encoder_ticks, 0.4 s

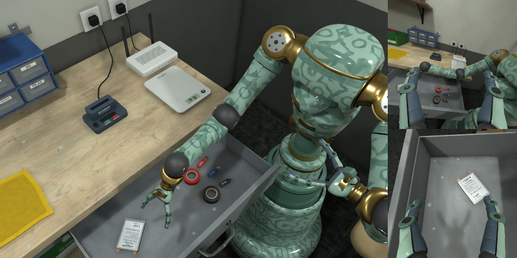R joints 43 8 -15 68 15 -65 96, 582 -144 152, 60 9 -79, 10 -99 -4, 83, tips 0 -48 96, 0 48 97. L joints 48 27 5 109 -63 90 -107, 364 116 492, -4 -100 -7, -98 2 21, 83, tips 0 50 96, 0 -49 97. Torso joints 339. Camera 776 216 1021, -44 -46 -77, -72 69 0
2537,2144,1875,2824,2216,1305,3144,83,0,-48,96,0,48,97,2592,2357,2104,3286,1334,3075,833,83,0,50,96,0,-49,97,339

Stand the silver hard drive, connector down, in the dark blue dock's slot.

2573,2162,1899,2738,2274,1352,3081,83,0,-48,97,0,48,97,2592,2357,2104,3287,1335,3075,833,83,0,50,96,0,-49,97,339
